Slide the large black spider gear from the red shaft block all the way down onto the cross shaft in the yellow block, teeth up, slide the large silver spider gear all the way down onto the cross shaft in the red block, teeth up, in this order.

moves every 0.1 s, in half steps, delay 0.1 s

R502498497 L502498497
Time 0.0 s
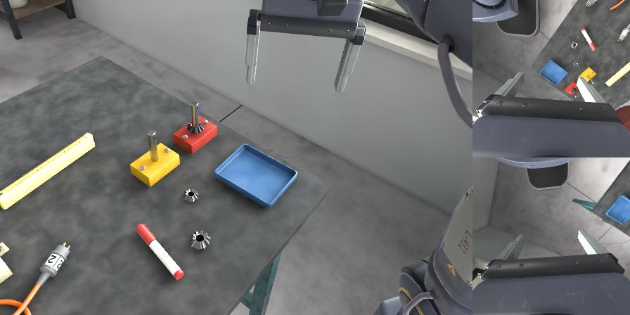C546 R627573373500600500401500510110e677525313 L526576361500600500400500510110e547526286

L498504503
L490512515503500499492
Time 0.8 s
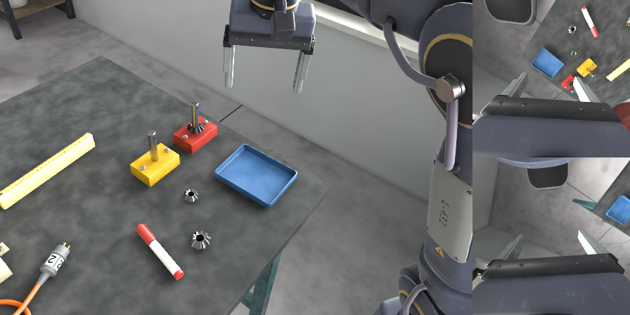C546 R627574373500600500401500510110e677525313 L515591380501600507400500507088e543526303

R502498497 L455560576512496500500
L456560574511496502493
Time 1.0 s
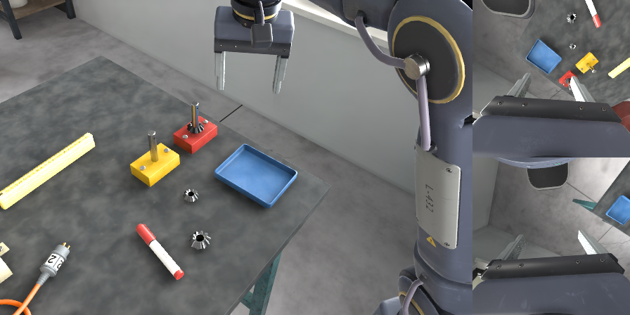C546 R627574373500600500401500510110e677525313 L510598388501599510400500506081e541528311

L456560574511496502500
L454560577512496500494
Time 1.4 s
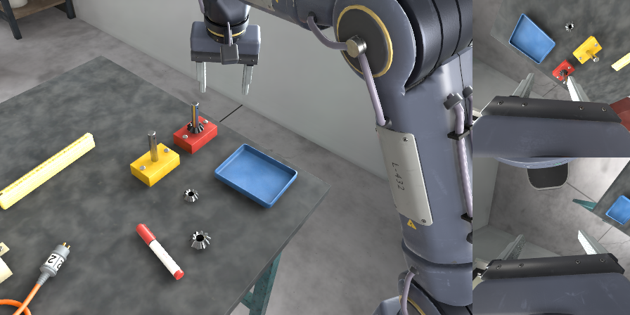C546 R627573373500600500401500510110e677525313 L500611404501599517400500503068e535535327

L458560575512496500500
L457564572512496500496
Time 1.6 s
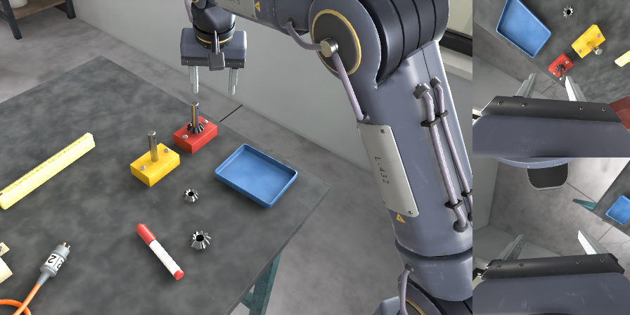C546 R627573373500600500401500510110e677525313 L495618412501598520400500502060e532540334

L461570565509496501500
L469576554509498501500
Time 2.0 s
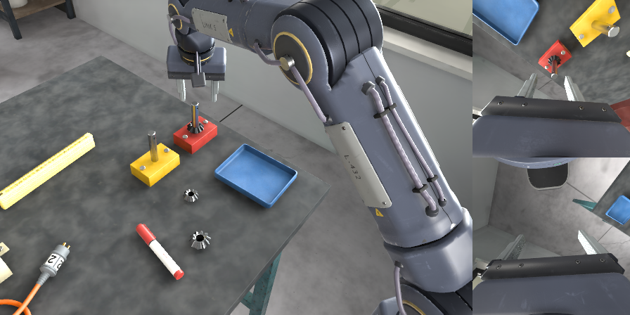C546 R627573373500600500401500510110e677525313 L488634424500597525400500500056e527552345

L496566510
L501548503
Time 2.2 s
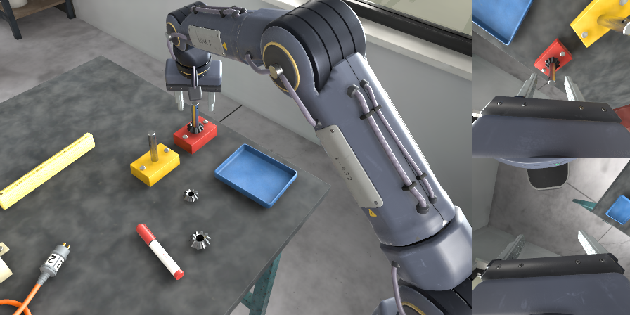C546 R627573373500600500401500510110e677525313 L487642425500597525400500500056e525556348

L500526500
hold
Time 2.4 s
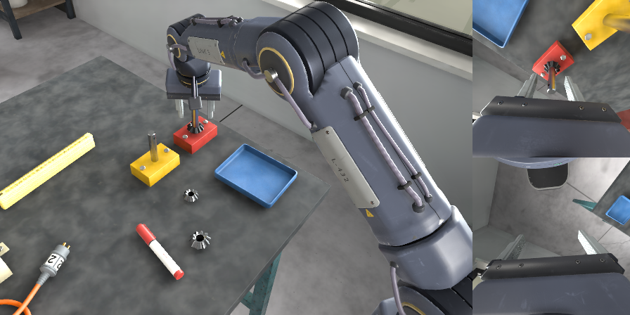C546 R627573373500600500401500510110e677525313 L487645426500597526400500500056e525557349

hold
hold
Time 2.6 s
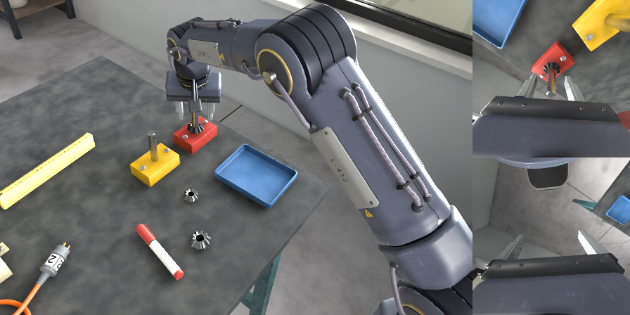C546 R627573373500600500401500510110e677525313 L487646426500597526400500500056e525557349

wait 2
L505494496
hold
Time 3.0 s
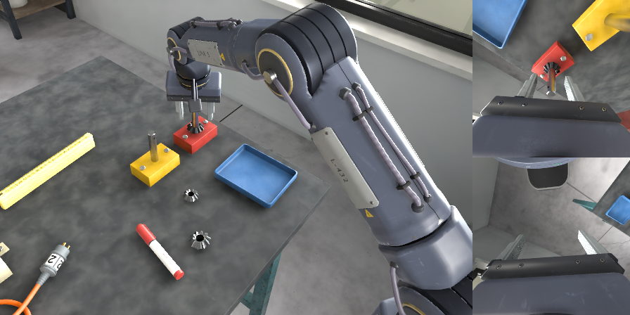C546 R627573373500600500401500510110e677525313 L487645426500597526400500500056e525557348

hold
hold
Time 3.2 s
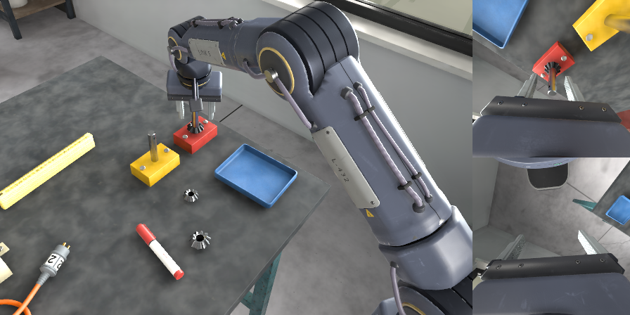C546 R627573373500600500401500510110e677525313 L488645425500597526400500500056e525557348

L499510497500498500500
L499524497
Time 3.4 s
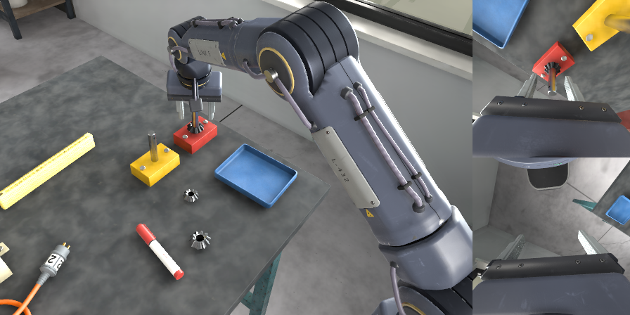C546 R627573373500600500401500510110e677525313 L488646425500597526400500499056e525557349

L499532497
L498532499
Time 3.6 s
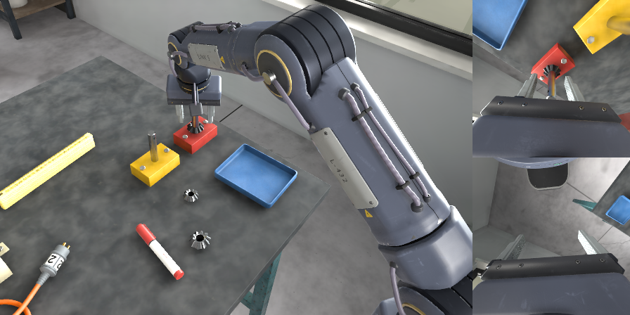C546 R627573373500600500401500510110e677525313 L487649425500597526400500499056e524559349

L501528498
L501520498
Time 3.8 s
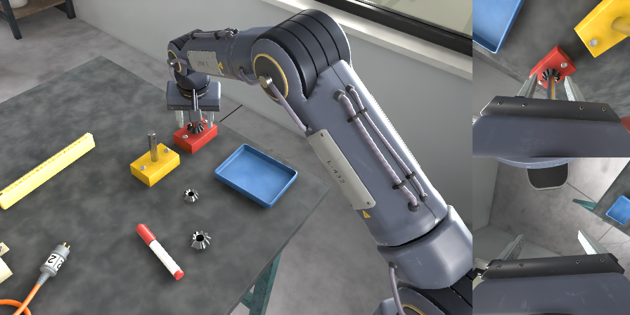C546 R627573373500600500401500510110e677525313 L487653425500597526400500499056e523560350

L501510498
L501502498
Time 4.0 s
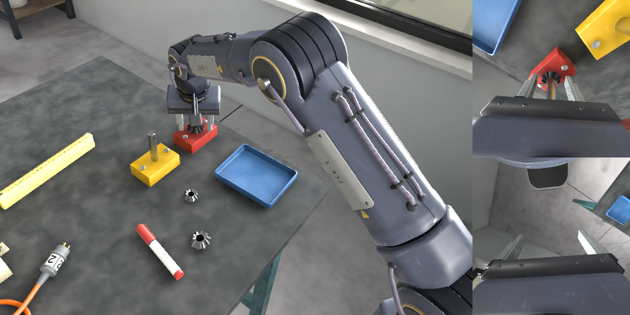C546 R627573373500600500401500510110e677525313 L487655425500597526400500499056e523561351

hold
L501496498500500500468
hold
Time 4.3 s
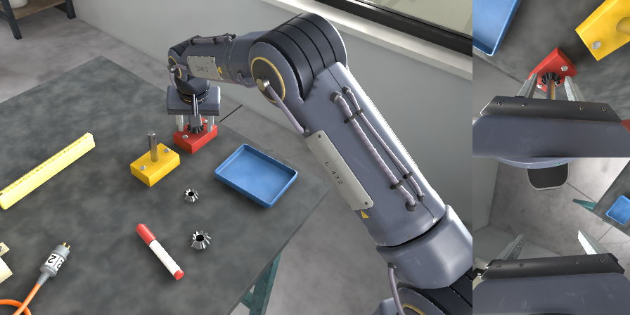C546 R627573373500600500401500510110e677525313 L487655425500597526400500499056e523561351

L502498497
hold
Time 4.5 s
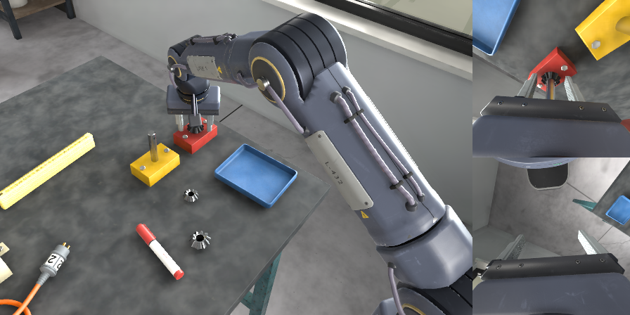C546 R627573373500600500401500510110e677525313 L487654426500597526400500499056e523561351

hold
hold
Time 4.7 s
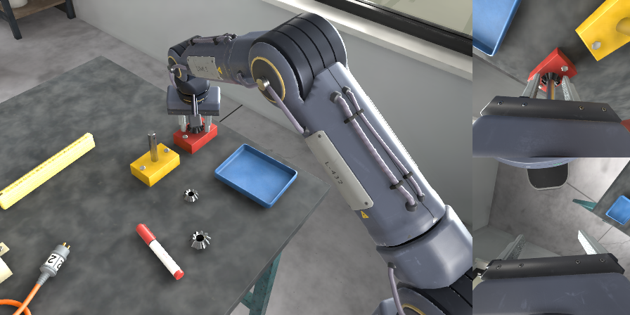C546 R627573373500600500401500510110e677525313 L487655425500597526400500499040e523561351

hold
hold
L501484498
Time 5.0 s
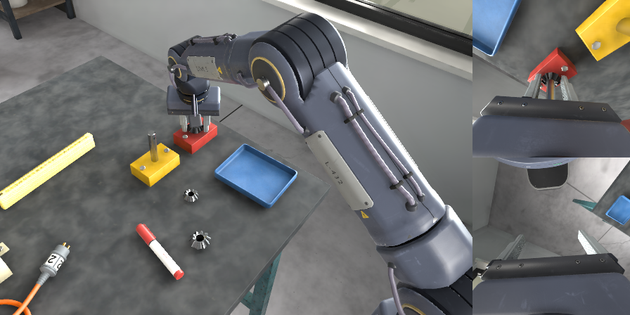C546 R627573373500600500401500510110e677525313 L487655425500597525400500499039e523561351

L501468498
L501450498
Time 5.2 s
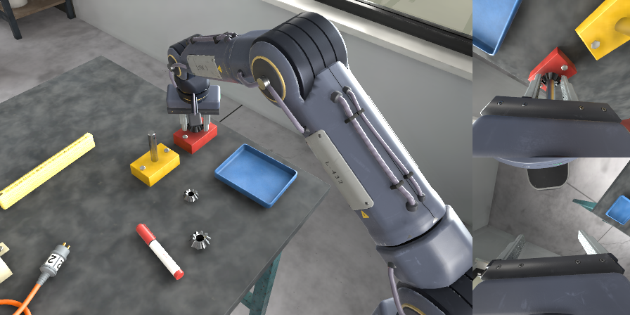C546 R627573373500600500401500510110e677525313 L487652425500597525400500499039e523560350

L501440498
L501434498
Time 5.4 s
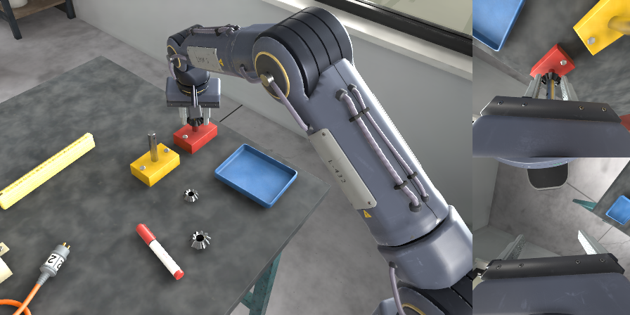C546 R627573373500600500401500510110e677525313 L487646425500597526400500499039e524557349

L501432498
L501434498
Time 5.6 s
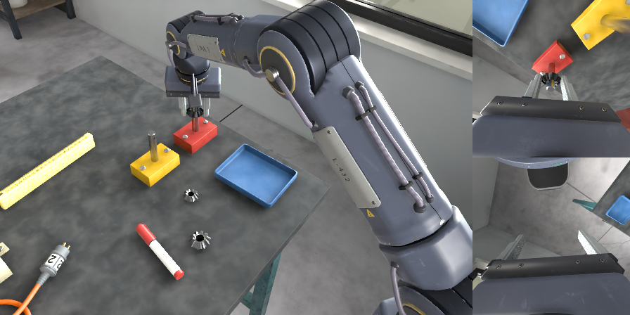C546 R627573373500600500401500510110e677525313 L487639425500597526400500499039e526555347

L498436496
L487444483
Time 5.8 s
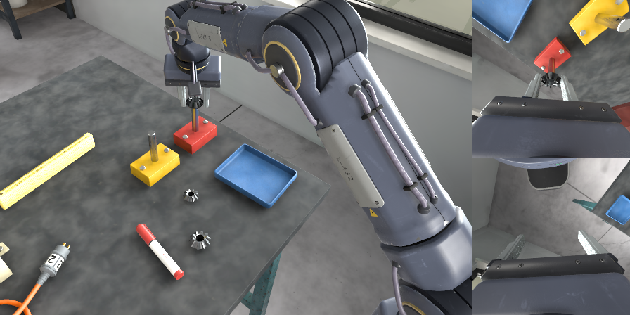C546 R627573373500600500401500510110e677525313 L487633425500597526400500499039e526553346

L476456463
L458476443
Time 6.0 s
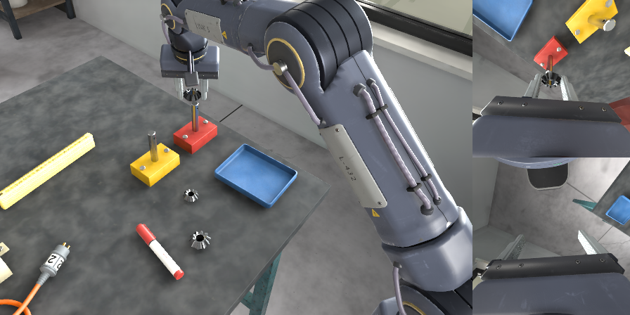C546 R627573373500600500401500510110e677525313 L484628422500597526400500499039e526551343

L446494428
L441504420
